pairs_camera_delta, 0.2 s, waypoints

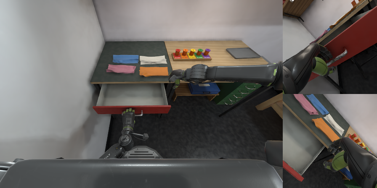R 201 -65 634, -1 53 85, -25 -82 52, 38, tips 15 21 124, 21 73 125, 4 73 125, -13 74 121, -28 75 110. L -63 155 710, 0 5 100, 1 100 -5, 28, tips 15 -25 124, 22 -68 125, 4 -68 125, -13 -69 122, -28 -71 109. Base. Head 0 54. Camera 1406, 0 -58 -81

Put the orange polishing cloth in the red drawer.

R: position x=+0 y=+0 z=+0 rotation rx=-0.1 ry=+0.0 rz=+0.0 grip=+1 thumb thumb_x=+0 thumb_y=+0 thumb_z=+0 index index_x=+0 index_y=-1 index_z=+0 middle middle_x=+0 middle_y=+0 middle_z=+0 ring ring_x=+0 ring_y=+0 ring_z=+0 little little_x=+0 little_y=+0 little_z=+0 | L: position x=+1 y=-1 z=-10 grip=+1 thumb thumb_x=+0 thumb_y=+0 thumb_z=+0 index index_x=-1 index_y=-1 index_z=+0 middle middle_x=+0 middle_y=+0 middle_z=+0 ring ring_x=+0 ring_y=-1 ring_z=+0 little little_x=+0 little_y=+0 little_z=+0 | base forward=+0 left=+0 turn_left=+0.0
